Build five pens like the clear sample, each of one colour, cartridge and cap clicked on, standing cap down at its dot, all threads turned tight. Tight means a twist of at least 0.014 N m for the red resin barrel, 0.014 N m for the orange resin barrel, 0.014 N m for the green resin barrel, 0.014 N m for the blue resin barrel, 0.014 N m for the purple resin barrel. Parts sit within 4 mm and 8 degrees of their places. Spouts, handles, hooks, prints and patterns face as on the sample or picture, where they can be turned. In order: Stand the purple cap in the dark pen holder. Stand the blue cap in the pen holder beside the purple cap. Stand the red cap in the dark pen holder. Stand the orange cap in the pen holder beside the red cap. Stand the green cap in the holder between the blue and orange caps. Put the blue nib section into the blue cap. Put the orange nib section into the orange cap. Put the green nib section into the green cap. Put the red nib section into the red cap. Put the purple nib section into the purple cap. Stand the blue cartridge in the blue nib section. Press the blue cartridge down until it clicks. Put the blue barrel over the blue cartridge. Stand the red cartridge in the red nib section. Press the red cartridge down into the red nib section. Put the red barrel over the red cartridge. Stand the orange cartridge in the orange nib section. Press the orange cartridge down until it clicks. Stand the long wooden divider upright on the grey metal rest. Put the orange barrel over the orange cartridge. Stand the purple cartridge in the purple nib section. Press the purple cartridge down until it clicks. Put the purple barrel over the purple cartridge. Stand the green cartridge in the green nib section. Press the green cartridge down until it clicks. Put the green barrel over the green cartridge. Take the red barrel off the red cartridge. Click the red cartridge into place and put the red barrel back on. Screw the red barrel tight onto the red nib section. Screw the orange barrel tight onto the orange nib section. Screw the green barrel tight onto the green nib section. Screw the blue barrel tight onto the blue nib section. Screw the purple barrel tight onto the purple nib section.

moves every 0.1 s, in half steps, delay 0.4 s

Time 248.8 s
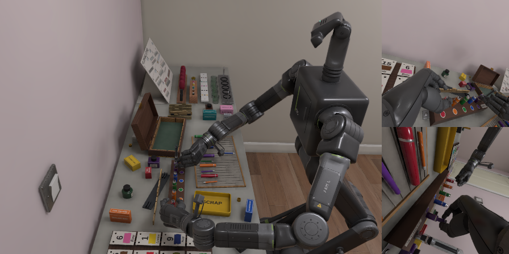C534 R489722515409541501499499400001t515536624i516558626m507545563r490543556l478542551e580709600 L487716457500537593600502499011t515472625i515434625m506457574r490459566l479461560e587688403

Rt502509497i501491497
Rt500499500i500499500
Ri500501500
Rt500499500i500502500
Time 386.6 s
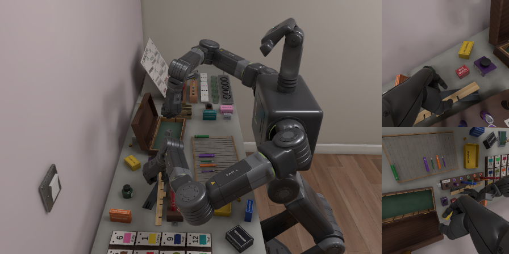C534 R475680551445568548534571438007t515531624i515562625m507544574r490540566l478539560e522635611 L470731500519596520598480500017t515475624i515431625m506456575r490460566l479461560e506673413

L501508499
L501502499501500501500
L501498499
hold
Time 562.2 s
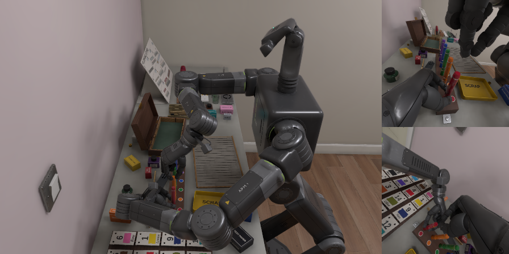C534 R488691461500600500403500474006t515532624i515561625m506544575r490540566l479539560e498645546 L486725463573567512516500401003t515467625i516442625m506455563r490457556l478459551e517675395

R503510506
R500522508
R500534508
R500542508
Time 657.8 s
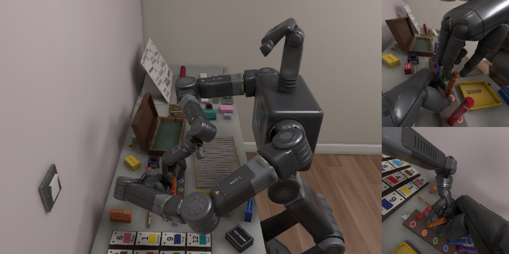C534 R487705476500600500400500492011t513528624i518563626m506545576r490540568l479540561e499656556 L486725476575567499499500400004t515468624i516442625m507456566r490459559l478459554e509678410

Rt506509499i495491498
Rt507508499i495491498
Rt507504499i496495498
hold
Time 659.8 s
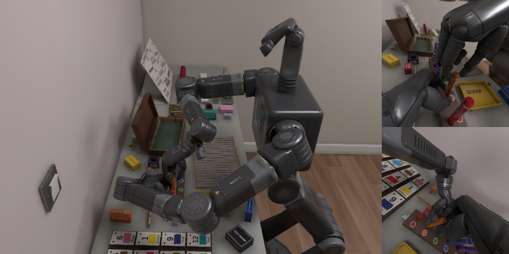C534 R487705476500600500400500492010t511528624i521562625m506545576r490540568l479540561e499656556 L486725476575567499499500400004t515468624i516442625m507456566r490459559l478459554e509678410

Rt507509499i494490498
Rt507504500i496494499
Rt507503500i497496499
Rt507503499i497496498
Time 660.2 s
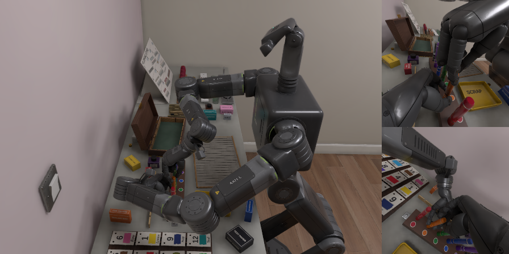C534 R487705476500600500400500492000t504537624i527554625m506545576r490540568l479540561e499656556 L486725476575567499499500400004t515468624i516442625m507456566r490459559l478459554e509678410

Rt507504499i496496498
Rt508504498i496495497
Rt508505498i495495497
Rt508506497
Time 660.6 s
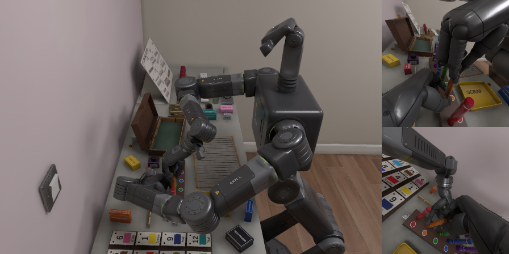C534 R487705476500600500400500492000t507536624i524554626m506545576r490540568l479540561e499656556 L486725476575567499499500400004t515468624i516442625m507456566r490459559l478459554e509678410

Rt508507498i497494498
hold
Rt502499500i498502500
Rt500495500i498504500
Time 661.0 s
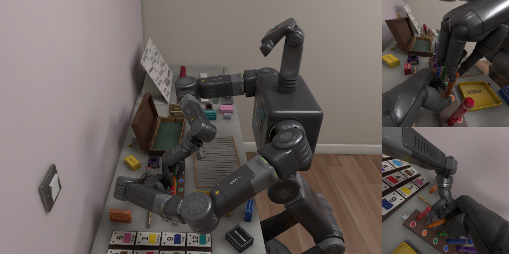C534 R487705476500600500400500492003t512533624i518557625m506545576r490540568l479540561e499656556 L486725476575567499499500400004t515468624i516442625m507456566r490459559l478459554e509678410

Ri499505500
Rt496496500i503503500
Rt491500500i508500500
Rt487504500i511496500
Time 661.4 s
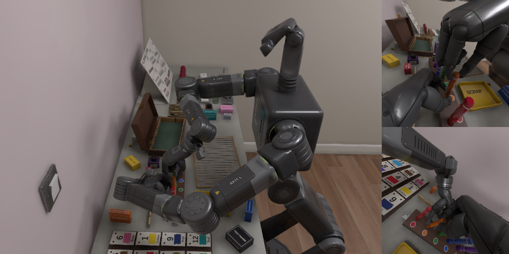C534 R487705476500600500400500492006t516532624i516560626m506545576r490540568l479540561e499656556 L486725476575567499499500400004t515468624i516442625m507456566r490459559l478459554e509678410

Rt488506500i510494500
Rt495507500i505493499
Rt503509499i499492498
Rt507510499i495491498
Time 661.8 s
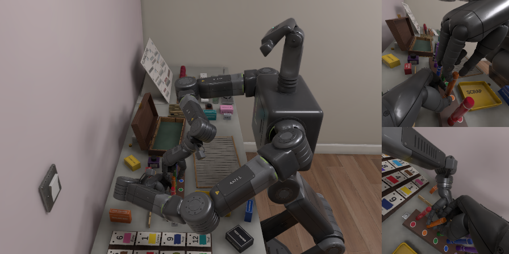C534 R487705476500600500400500492009t508529624i523562626m506545576r490540568l479540561e499656556 L486725476575567499499500400004t515468624i516442625m507456566r490459559l478459554e509678410

Rt508506499
hold
Rt507503499i497495498
Rt507504499i496495497
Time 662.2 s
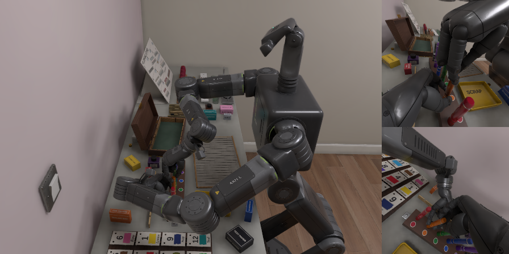C534 R487705476500600500400500492000t505538624i526554625m506545576r490540568l479540561e499656556 L486725476575567499499500400004t515468624i516442625m507456566r490459559l478459554e509678410

Rt508504498i495496497
Rt508505498i495495497
Rt508506498i496494498
Rt507507498i497493498
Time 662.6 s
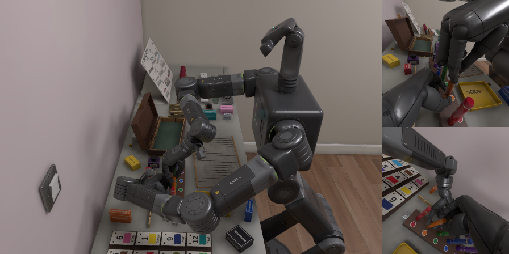C534 R487705476500600500400500492000t507536624i524554626m506545576r490540568l479540561e499656556 L486725476575567499499500400004t515468624i516442625m507456566r490459559l478459554e509678410

Rt506508498
Rt502499500i498501500
Rt501496500i499503500
Rt500495500i499505500
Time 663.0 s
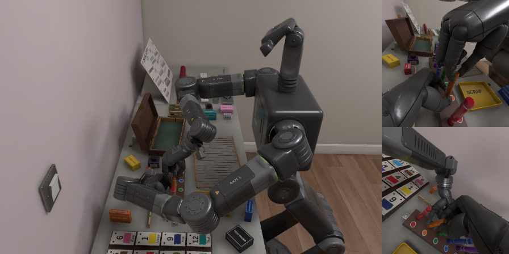C534 R487705476500600500400500492003t514533624i518558626m506545576r490540568l479540561e499656556 L486725476575567499499500400004t515468624i516442625m507456566r490459559l478459554e509678410

Rt498496499i501503499
Rt493498500i506501500
Rt488503500i510497500
Rt487506500i511495500
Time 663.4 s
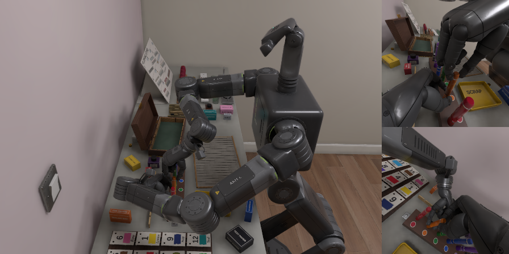C534 R487705476500600500400500492008t516530624i516561626m506545576r490540568l479540561e499656556 L486725476575567499499500400004t515468624i516442625m507456566r490459559l478459554e509678410

Rt492507499i507494499
Rt500508500i501493499
Rt506509499i496491498
Rt508509499i495491498
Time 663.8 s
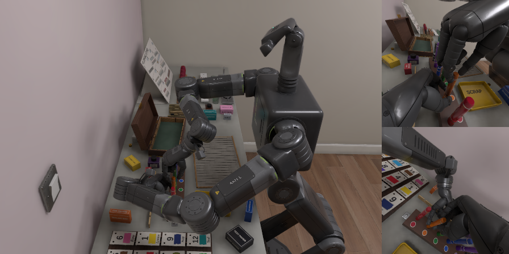C534 R487705476500600500400500492007t505531624i525560626m506545576r490540568l479540561e499656556 L486725476575567499499500400004t515468624i516442625m507456566r490459559l478459554e509678410

Rt507504500i496494499
Ri497496498
Rt507503499i497496498
Rt508504498i496496497
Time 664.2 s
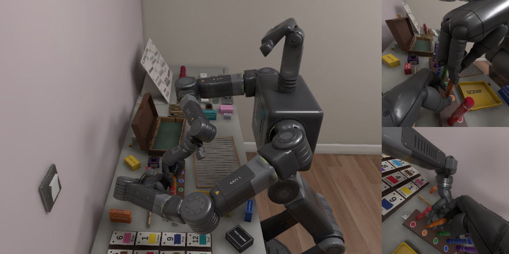C534 R487705476500600500400500492000t505538624i525553625m506545576r490540568l479540561e499656556 L486725476575567499499500400004t515468624i516442625m507456566r490459559l478459554e509678410

Rt509504498i496495498
Ri495495498
Rt508506498
Ri497493497
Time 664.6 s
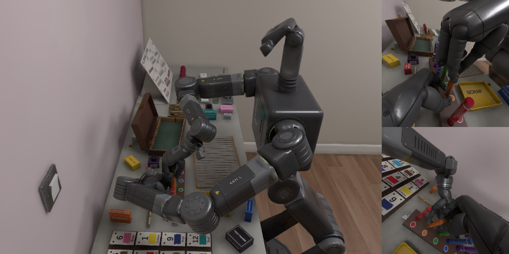C534 R487705476500600500400500492000t508536624i523555625m506545576r490540568l479540561e499656556 L486725476575567499499500400004t515468624i516442625m507456566r490459559l478459554e509678410

Rt506508497
Rt501498500i498502500
Rt500495500i499505500
hold
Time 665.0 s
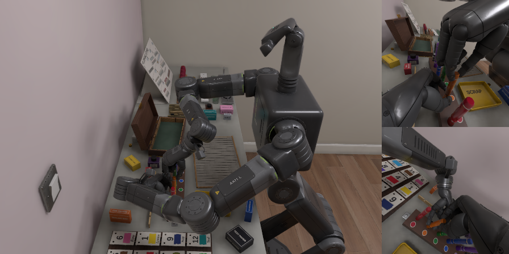C534 R487705476500600500400500492003t515533624i517558626m506545576r490540568l479540561e499656556 L486725476575567499499500400004t515468624i516442625m507456566r490459559l478459554e509678410

R503500503t495497500i504503500
Rt490501500i509499500
Rt487504500i512495500
Rt490507500i509493500
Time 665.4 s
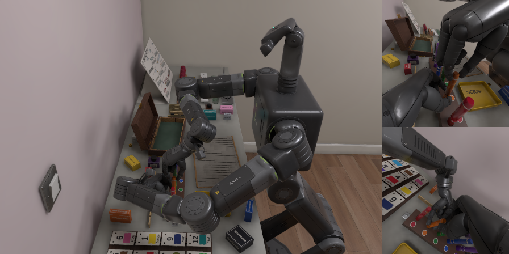C534 R487705476500600500400500492009t516529624i515561626m506545576r490540568l479540561e499656556 L486725476575567499499500400004t515468624i516442625m507456566r490459559l478459554e509678410

Rt496507499i503493499
Rt503509499i497492498
Rt507509499i495491498
Rt508505500i496494499
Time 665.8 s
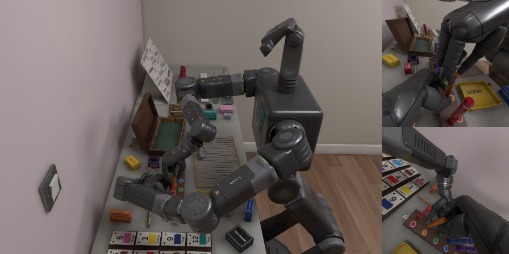C534 R487705476500600500400500492005t504532624i527558626m506545576r490540568l479540561e499657556 L486725476575567499499500400004t515468624i516442625m507456566r490459559l478459554e509678410

hold
Rt507503499i497495497
R501498501i496495497
Rt507504498i495495497
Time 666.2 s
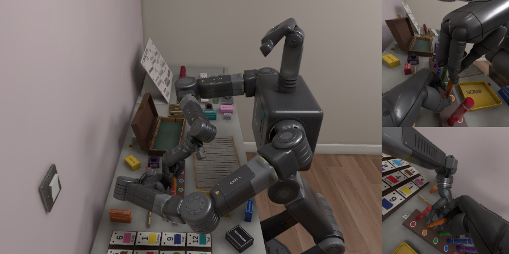C534 R487705476500600500400500492000t506538624i525553626m506545576r490540568l479540561e499657556 L486725476575567499499500400004t515468624i516442625m507456566r490459559l478459554e509678410

Rt508505498i495495497
Rt509506498i496494498
Ri497493498
Rt506508498
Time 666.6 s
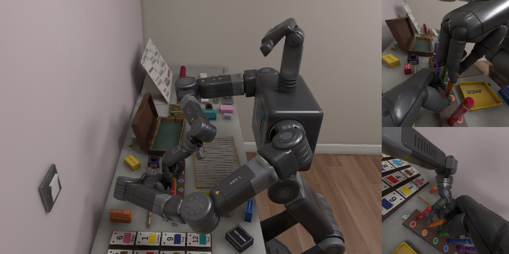C534 R487705476500600500400500492000t508535624i522556625m506545576r490540568l479540561e499657556 L486725476575567499499500400004t515468624i516442625m507456566r490459559l478459554e509678410

Rt501499500i498500500
Rt500496499i499503499
Rt500494499i499505499
Rt497496499i502503499
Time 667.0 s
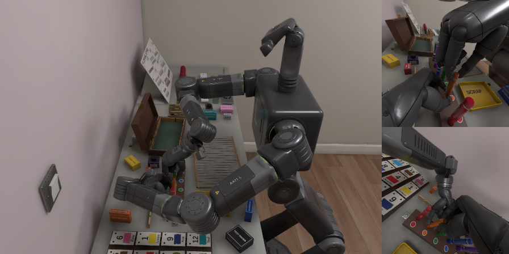C534 R487705476500600500400500492003t516533624i516558626m506545576r490540568l479540561e499657556 L486725476575567499499500400004t515468624i516442625m507456566r490459559l478459554e509678410

Rt492499500i507501500
Rt488503500i511497500
Rt488506500i511494500
Rt494507500i506493499
